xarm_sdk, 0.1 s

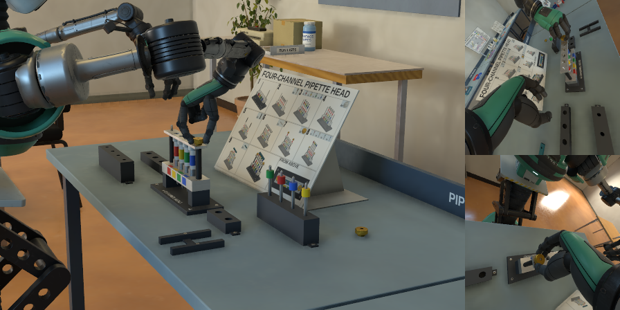R 466 -83 165, 0 0 -100, -79 61 0, 16, tips 14 31 124, 25 61 125, 8 62 125, -10 40 61, -21 40 55. L 491 219 217, 0 -1 -100, -49 87 -1, 33, tips 15 -23 125, 23 -71 125, 6 -71 126, -10 -40 66, -21 -39 60. Base. Camera -206 -1621 548, 43 87 -24, 90 -44 0
right.set_servo_cartesian([466.4, -82.5, 165.2, -179.9, 0.3, -127.5])
right.set_gripper_position(145)
right.move_thumb(14.1, 30.5, 123.9)
right.move_index(25.0, 61.3, 125.1)
right.move_middle(7.9, 62.5, 124.9)
right.move_ring(-9.9, 40.4, 60.6)
right.move_little(-20.7, 39.6, 54.6)
left.set_servo_cartesian([490.9, 218.7, 217.4, -179.5, -0.4, -150.5])
left.set_gripper_position(296)
left.move_thumb(14.9, -22.7, 124.7)
left.move_index(23.3, -70.9, 125.4)
left.move_middle(6.0, -71.5, 125.9)
left.move_ring(-9.6, -39.9, 65.7)
left.move_little(-21.1, -39.4, 59.7)
base.move(0.0, 0.0, 0.0)

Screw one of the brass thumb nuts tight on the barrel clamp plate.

right.set_servo_cartesian([464.7, -82.4, 165.8, -180.3, 0.6, -157.5])
right.set_gripper_position(13)
right.move_thumb(19.1, 58.5, 112.9)
right.move_index(21.0, 47.3, 120.1)
right.move_middle(5.9, 48.5, 118.9)
right.move_ring(-9.9, 40.4, 58.4)
right.move_little(-20.6, 39.6, 52.6)
left.set_servo_cartesian([490.2, 218.9, 216.8, -179.6, -0.3, -150.5])
left.set_gripper_position(299)
left.move_thumb(15.0, -22.6, 124.7)
left.move_middle(5.9, -71.4, 125.8)
left.move_ring(-9.6, -39.8, 65.6)
left.move_little(-20.9, -39.4, 59.9)
base.move(0.2, 0.0, 0.0)
